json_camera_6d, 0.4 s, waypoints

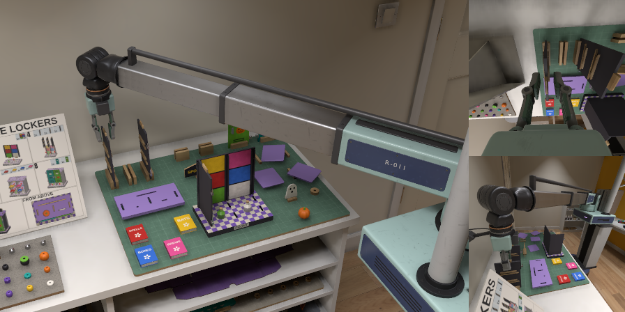R -374 -62 1694, 1 82 57, 92 -23 32, 25. Base. Camera 1095, 1 -82 -57
{"arm": {"position": [-0.374, -0.062, 1.694], "rotation": [-0.390, -0.521, 0.759, 0.921, -0.229, 0.316], "gripper": 0.025}, "base": [0.000, 0.000, 0.000]}

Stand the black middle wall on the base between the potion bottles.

{"arm": {"position": [-0.374, -0.055, 1.698], "rotation": [-0.390, -0.522, 0.758, 0.921, -0.229, 0.316], "gripper": 0.025}, "base": [0.000, 0.000, 0.000]}
